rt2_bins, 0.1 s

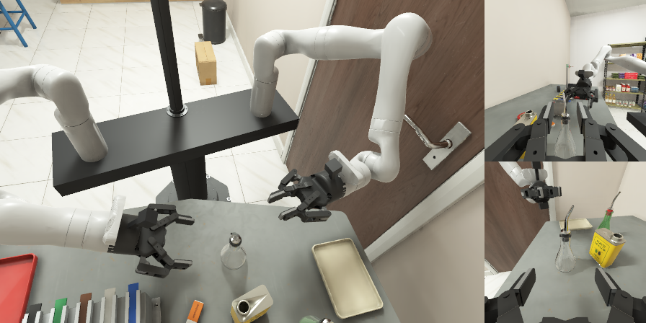R 580 -130 120, 32 86 -39, 94 -35 0, 85. L 608 76 189, 9 -99 14, -100 -9 1, 36. Camera 812 -145 680, -54 30 -78, 40 91 7

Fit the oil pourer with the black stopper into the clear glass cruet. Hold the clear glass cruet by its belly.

0 128 128 129 128 128 128 1 128 129 129 128 128 128 149
